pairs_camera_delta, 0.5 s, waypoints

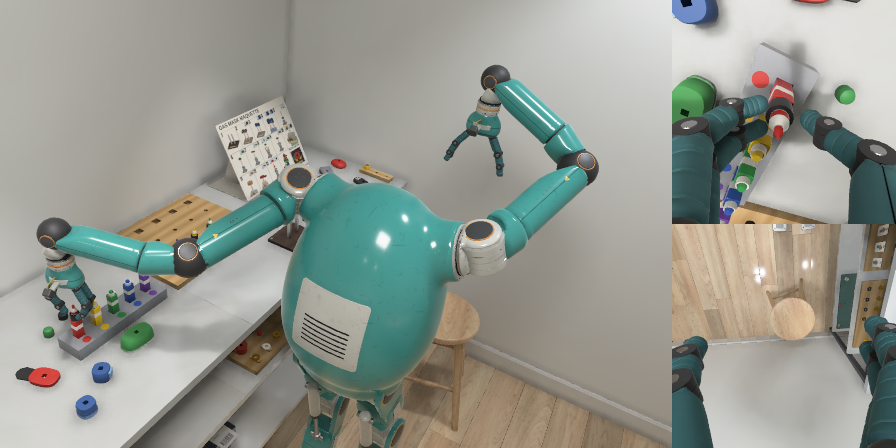R 379 -169 1539, -10 83 55, -85 -36 39, 126, tips 0 -75 146, 12 74 147, -12 74 147. L -653 215 1390, -9 83 55, -99 -15 7, 26, tips 0 22 146, 12 -21 146, -12 -21 147. Base. Camera 1896, 9 -83 -55

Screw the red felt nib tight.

R: position x=+0 y=+0 z=+0 | L: position x=+0 y=+2 z=-1 rotation rx=+6.0 ry=-55.7 rz=-37.5 grip=+1 thumb thumb_x=+0 thumb_y=+0 thumb_z=+0 index index_x=+0 index_y=+0 index_z=+0 middle middle_x=+0 middle_y=+0 middle_z=+0 | base forward=+0 left=+0 turn_left=+0.0
